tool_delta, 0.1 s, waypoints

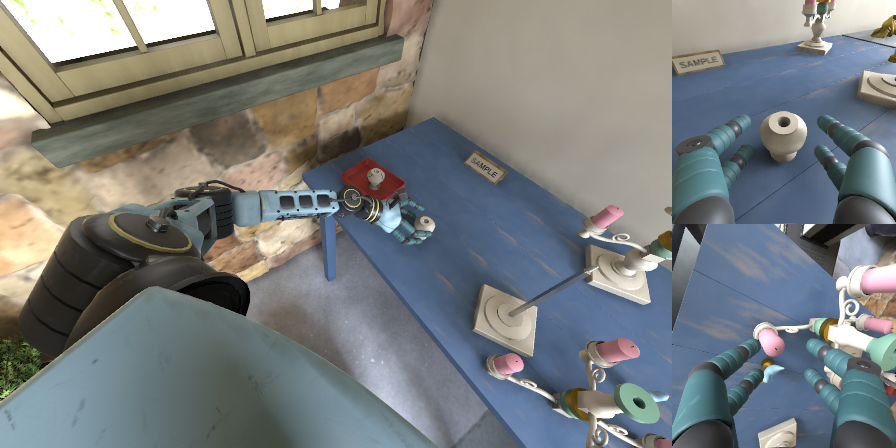R 554 487 -52, -32 93 18, -82 -36 45, 47, tips 19 -32 131, 19 31 131, -19 31 131, -19 -31 131. L 223 571 415, 91 42 2, 2 0 -100, 68, tips 19 42 131, 19 -42 131, -19 -43 131, -19 43 131. Base. Camera 1422, 0 81 59, 100 0 0

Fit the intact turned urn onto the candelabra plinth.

R500500500498500500501t500500500i500500500m500500500r500499500 L500500515502499499484t500491500i500508500m500509500r500492500 B500500500
